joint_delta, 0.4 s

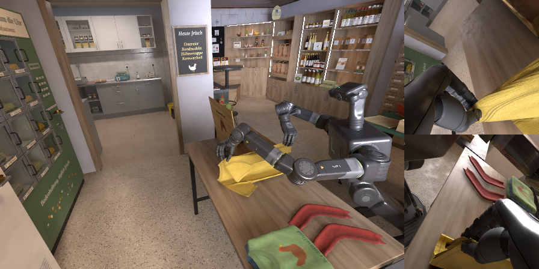R joints 112 40 -77 115 128 -74 -36, 348 -49 979, 0 -1 -100, -40 92 -1, 0, tips 15 35 125, 23 49 125, 3 51 126, -13 47 122, -28 49 109. L joints 99 23 -55 54 75 -80 -29, 708 166 976, 13 11 -98, -62 78 1, 1, tips 14 -33 124, 17 -50 125, 3 -50 125, -12 -47 122, -28 -77 109. Torso joints 171. Base. Camera 596 1067 1543, 24 -88 -42, -97 -24 -6

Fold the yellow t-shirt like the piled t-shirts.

R498497498504495506504499t503528489i496486494m502492496r500500500l500500500 L493508504509502504500499t504476491i502513494m501506496r500500500l500502500
